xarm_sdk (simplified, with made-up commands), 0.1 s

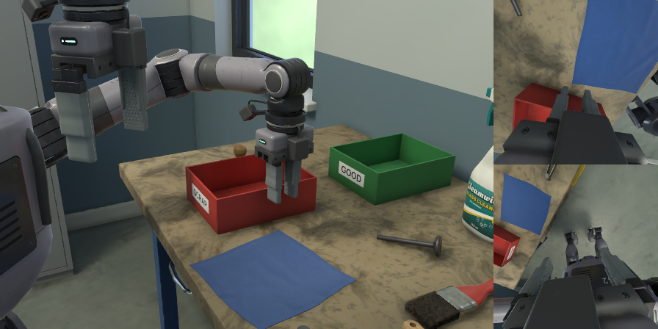R 336 56 305, 0 0 -100, 0 -100 0, 94. L 449 394 91, -1 -1 -100, -58 -81 1, 29. Camera 644 -379 485, -30 87 -39, 95 32 0
right.set_servo_cartesian([336.4, 56.3, 304.7, -180.0, 0.1, 0.0])
right.set_gripper_position(850)
left.set_servo_cartesian([449.1, 393.9, 90.8, 179.4, 0.1, -35.4])
left.set_gripper_position(262)

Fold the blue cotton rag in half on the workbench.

right.set_servo_cartesian([336.5, 56.5, 304.5, -180.0, 0.1, 0.0])
left.set_servo_cartesian([449.1, 393.9, 60.8, 179.4, 0.2, -35.9])
